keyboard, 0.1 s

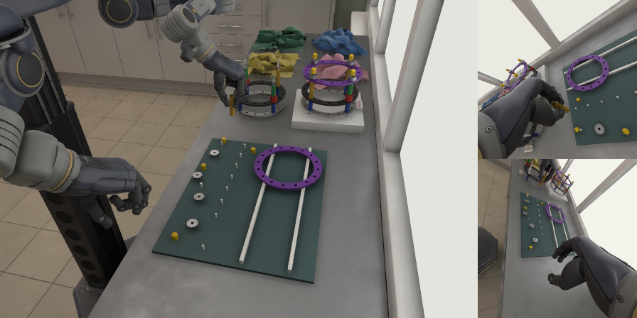R -214 423 410, 0 100 0, 75 0 66, 33, tips 14 23 125, 24 71 125, 6 71 126, -10 40 66, -21 39 59. L -41 476 859, 0 100 -1, -100 0 1, 4, tips 15 -36 124, 23 -56 125, 6 -54 125, -10 -41 57, -22 -41 51. Base. Camera 641, -3 62 79, 100 4 0

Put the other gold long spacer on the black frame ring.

R> x1 L> d2 r6 w23 x4
